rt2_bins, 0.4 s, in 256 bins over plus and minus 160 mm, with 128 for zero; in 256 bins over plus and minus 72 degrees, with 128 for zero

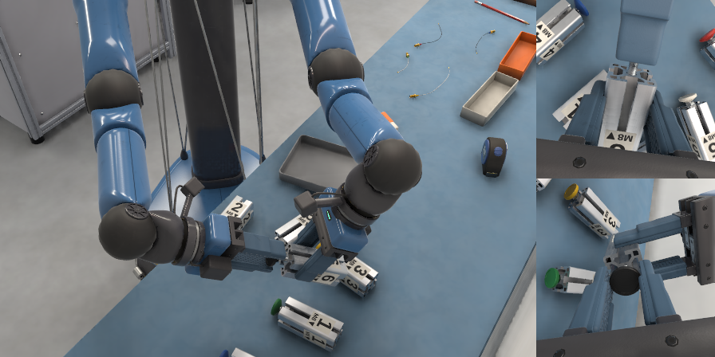R 744 40 158, -3 87 -49, 9 49 86, 29. L 744 92 135, -1 -51 -86, -100 0 0, 40. Camera 1245 -43 870, -68 11 -73, 16 99 0

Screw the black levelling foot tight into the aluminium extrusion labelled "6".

0 129 128 128 105 203 71 182 128 128 128 128 128 128 174
